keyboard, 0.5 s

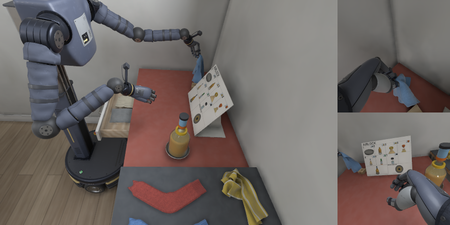R -64 591 766, 16 70 69, 98 -1 -22, 25, tips 15 27 125, 21 67 125, 4 67 125, -13 68 121, -27 70 109. L 279 581 1265, 43 88 -21, -43 0 -90, 0, tips 15 -37 125, 21 -50 126, 3 -49 126, -12 -47 121, -27 -49 109. Base. Camera 1572, 6 69 72, 100 -8 0

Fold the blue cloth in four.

R> x1 L> a8 r71 s1 k1 e5 l1
